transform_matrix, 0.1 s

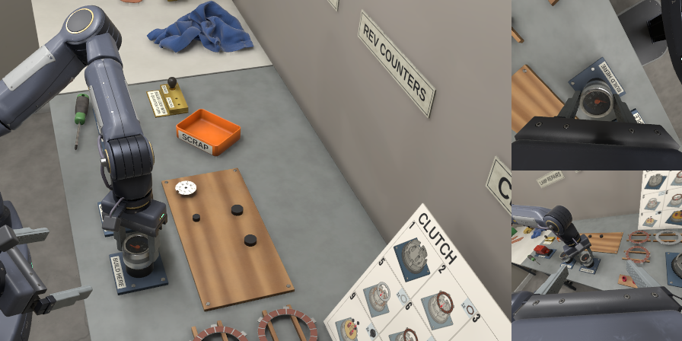R 276 -191 248, 68 56 -48, 51 -83 -24, 110. L 388 12 54, 0 0 -100, -84 53 0, 58. Camera 400 -949 1044, 16 75 -64, 98 -18 4
right matrix: 0.527 0.511 0.679 0.276 0.083 -0.826 0.557 -0.191 0.846 -0.237 -0.478 0.248; gripper: 0.110
left matrix: -0.535 -0.845 -0.002 0.388 -0.845 0.535 -0.003 0.012 0.004 0.000 -1.000 0.054; gripper: 0.058

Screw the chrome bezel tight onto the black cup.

right matrix: 0.527 0.511 0.679 0.275 0.084 -0.826 0.557 -0.191 0.846 -0.236 -0.478 0.248
left matrix: -0.865 -0.502 -0.005 0.388 -0.502 0.865 -0.001 0.013 0.005 0.002 -1.000 0.056; gripper: 0.056
